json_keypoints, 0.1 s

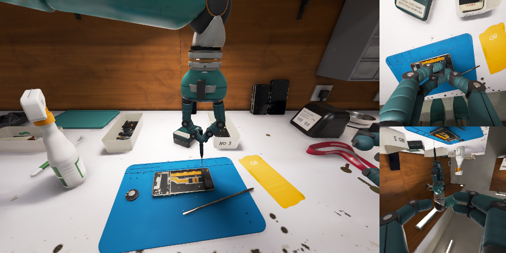R 338 -222 932, 50 87 0, -87 50 -1, 33, tips 0 -26 130, 12 25 131, -12 24 131. L 479 -31 871, 1 0 -100, -21 -98 0, 0, tips 0 9 145, 12 -7 147, -12 3 143. Base. Head -1 29. Camera 199 -1 1047, 88 -1 -48, -1 -100 0
{"right": {"points": [278.2, -326.4, 932.4, 361.3, -235.8, 932.3, 315.0, -209.1, 932.0], "thumb": [0.0, -26.0, 129.7], "index": [11.5, 24.7, 131.1], "middle": [-11.5, 24.5, 130.7]}, "left": {"points": [477.7, -30.7, 991.0, 476.5, -40.3, 871.0, 480.8, -20.8, 871.1], "thumb": [0.0, 8.9, 145.4], "index": [11.5, -7.3, 146.9], "middle": [-11.5, 2.9, 143.3]}, "base": [0.0, 0.0, 0.000], "head": [-0.010, 0.498]}

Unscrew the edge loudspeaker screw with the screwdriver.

{"right": {"points": [278.4, -326.3, 932.2, 361.6, -235.7, 932.2, 315.1, -208.9, 931.9], "thumb": [0.0, -25.6, 130.0], "index": [11.5, 24.8, 131.0], "middle": [-11.5, 24.9, 130.5]}, "left": {"points": [483.7, -31.6, 991.0, 477.1, -39.2, 871.0, 490.0, -24.0, 871.0], "thumb": [0.0, -2.4, 140.2], "index": [11.5, 10.0, 138.6], "middle": [-11.5, 5.7, 142.0]}, "base": [-0.1, -0.1, 0.000], "head": [-0.010, 0.495]}
